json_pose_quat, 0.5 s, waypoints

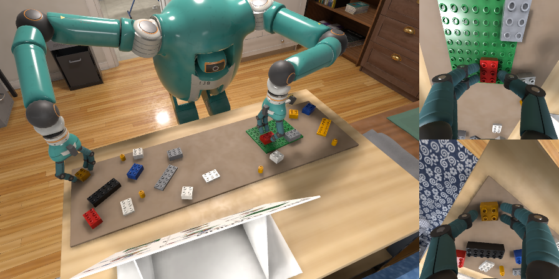R 358 -575 814, 0 0 -100, -60 80 0, 39, tips 0 -29 145, 12 28 146, -12 28 146. L 490 43 826, -3 -2 -100, 100 5 -3, 31, tips 0 24 144, 12 -25 146, -12 -25 147. Base. Camera 1004 -380 1436, -67 26 -70, 41 91 -5
{"right": {"position": [0.358, -0.575, 0.814], "rotation": [0.003, -0.317, 0.948, 0.001], "gripper": 0.039, "thumb": [0.000, -0.029, 0.145], "index": [0.012, 0.028, 0.146], "middle": [-0.012, 0.028, 0.146]}, "left": {"position": [0.490, 0.043, 0.826], "rotation": [0.004, -0.689, -0.724, 0.018], "gripper": 0.031, "thumb": [0.000, 0.024, 0.144], "index": [0.012, -0.025, 0.146], "middle": [-0.012, -0.025, 0.147]}, "base": [0.000, 0.000, 0.000]}

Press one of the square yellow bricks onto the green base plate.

{"right": {"position": [0.358, -0.575, 0.815], "rotation": [0.003, -0.318, 0.948, 0.001], "gripper": 0.040}, "left": {"position": [0.490, 0.044, 0.845], "gripper": 0.055, "thumb": [0.000, 0.036, 0.145], "index": [0.012, -0.036, 0.146], "middle": [-0.012, -0.036, 0.147]}}
